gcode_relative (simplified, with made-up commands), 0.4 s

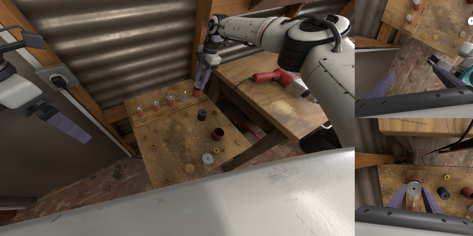R 630 -241 859, -2 13 -99, -99 -15 0, 53. L 370 250 989, 0 0 -100, -64 -77 0, 128. Base. Head -12 55. Camera 141 -15 1276, 56 -12 -82, -21 -98 0

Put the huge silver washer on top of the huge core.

T1 G91 G1 X0.7 Y0.9 Z-8.9 A0.0 B0.0 C9.8 S41.5
